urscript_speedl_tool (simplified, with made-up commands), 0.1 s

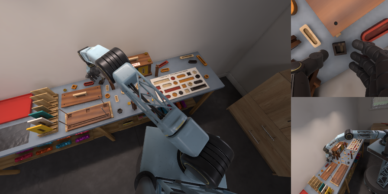R -411 876 670, 0 100 0, -93 0 38, 51, tips 0 -38 176, 30 36 178, 0 36 178, -30 36 178. Base. Camera 1722, 0 87 48, 100 0 0

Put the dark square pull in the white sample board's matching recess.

speedl(in_tool([0.000, -0.004, 0.033, 0.00, 0.00, 0.00]), a=5)
rq_move(169)
set_thumb([0.000, 0.000, 0.000])
set_index([0.000, 0.000, 0.000])
set_middle([0.000, 0.000, 0.000])
set_ring([0.000, 0.000, 0.000])
set_base([0.000, 0.000, 0.00])
